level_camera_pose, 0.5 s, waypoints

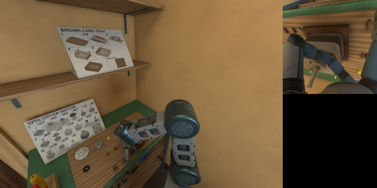R -68 630 430, 7 92 39, -98 0 18, 2, tips 0 -10 127, 114 0 146, 0 11 128, -114 0 146. Base. Camera 729, 0 50 87, 100 0 0
R483658358507592539402500518002t500500500i500500500m500500500r500500500 B500500500

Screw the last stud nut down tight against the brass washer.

R484658356539592508480500598000t500505496i486500508m500490492r513500508
